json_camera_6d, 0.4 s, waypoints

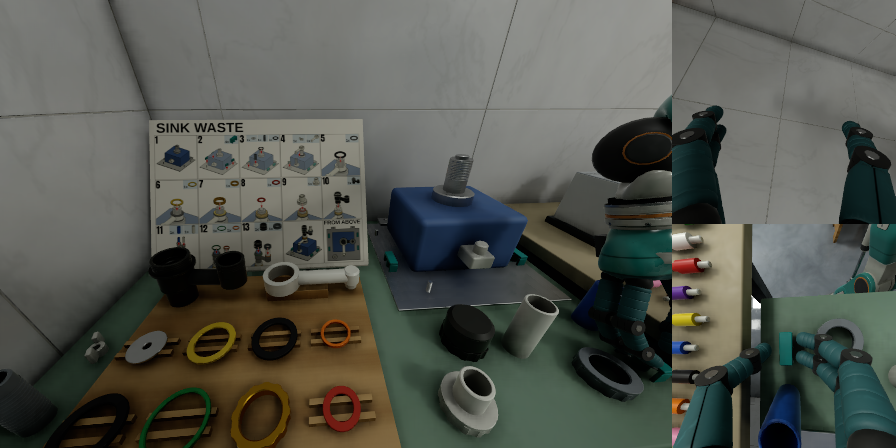R 386 147 272, 15 99 5, -99 15 -5, 27, tips 0 -23 146, 12 21 146, -12 21 146. L -145 -600 -193, -77 -22 60, 20 81 55, 126, tips 0 75 145, 12 -74 147, -12 -74 147. Base. Head -27 29. Camera 282, 0 -88 -48
{"right": {"position": [0.386, 0.147, 0.272], "rotation": [0.058, 0.044, -0.997, -0.987, 0.150, -0.050], "gripper": 0.027, "thumb": [0.000, -0.023, 0.146], "index": [0.012, 0.021, 0.146], "middle": [-0.012, 0.021, 0.146]}, "left": {"position": [-0.145, -0.600, -0.193], "rotation": [0.605, -0.547, 0.579, 0.202, 0.808, 0.553], "gripper": 0.126, "thumb": [0.000, 0.075, 0.145], "index": [0.012, -0.074, 0.147], "middle": [-0.012, -0.074, 0.147]}, "base": [0.000, 0.000, 0.000], "head": [-0.474, 0.498]}

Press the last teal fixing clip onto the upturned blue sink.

{"right": {"position": [0.386, 0.158, 0.279], "rotation": [0.046, 0.049, -0.998, -0.990, 0.137, -0.039], "gripper": 0.027, "thumb": [0.000, -0.023, 0.145], "index": [0.012, 0.023, 0.146], "middle": [-0.012, 0.022, 0.146]}, "left": {"position": [-0.146, -0.599, -0.193], "rotation": [0.605, -0.547, 0.579, 0.202, 0.808, 0.553], "gripper": 0.126, "thumb": [0.000, 0.075, 0.145], "index": [0.012, -0.074, 0.147], "middle": [-0.012, -0.074, 0.147]}, "base": [-0.001, 0.000, 0.000], "head": [-0.474, 0.498]}
